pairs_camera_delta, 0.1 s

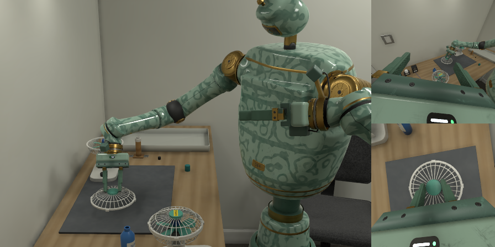R -255 226 1470, 3 98 -21, -100 1 -6, 38. L 154 -18 922, -86 1 52, 52 -3 86, 110. Camera 1579, 0 -95 -31

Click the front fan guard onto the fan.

R: position x=-11 y=-39 z=+31 rotation rx=+0.3 ry=+2.9 rz=+0.8 grip=-38 | L: position x=+0 y=+0 z=+0 rotation rx=+0.0 ry=-0.1 rz=-0.1
